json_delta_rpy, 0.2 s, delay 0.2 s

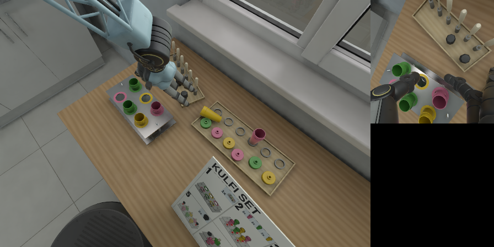R 772 -65 133, 24 24 -94, 9 -97 -23, 53, tips 0 -39 176, 30 122 160, 0 37 178, -30 125 157. Base. Camera 422 -352 689, 39 20 -90, 43 -90 -2

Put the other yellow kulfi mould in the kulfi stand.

{"arm": {"position": {"x": 1.9, "y": -24.5, "z": -0.3}, "rotation": {"roll": -4.1, "pitch": 3.1, "yaw": -12.3}}}
